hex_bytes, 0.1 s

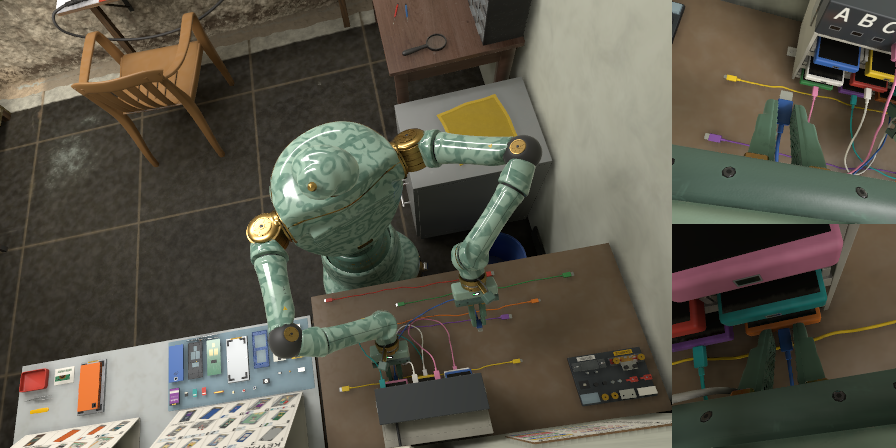R -102 1529 118, 9 77 -63, -99 0 -14, 19. L 140 1358 250, 9 76 -64, -99 1 -14, 14. Base. Camera 1577, -17 91 38, 98 18 0

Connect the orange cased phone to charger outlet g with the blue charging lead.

7FB8017CF800800800C3E800800800800800800FFF800800800
